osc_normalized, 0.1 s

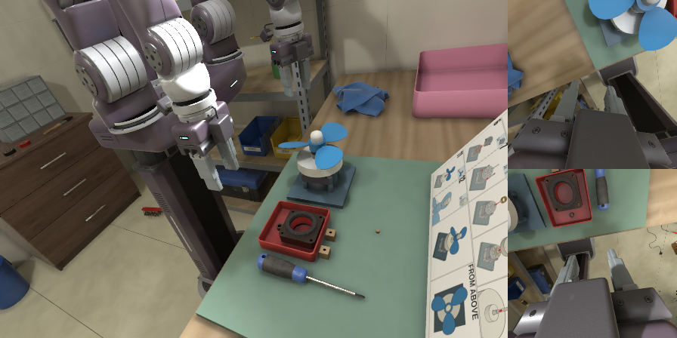R 289 -240 215, 1 0 -100, -1 -100 0, 50. L 313 116 225, 0 -1 -100, -58 -81 0, 45. Base. Camera 584 -545 497, -49 66 -57, 87 43 -24

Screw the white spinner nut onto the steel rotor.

[0.000, 0.000, 0.000, 0.000, 0.000, 0.000, -0.06, -0.044, 0.070, -0.002, 0.000, -0.002, 0.250, 0.05, 0.000, 0.000, 0.000]
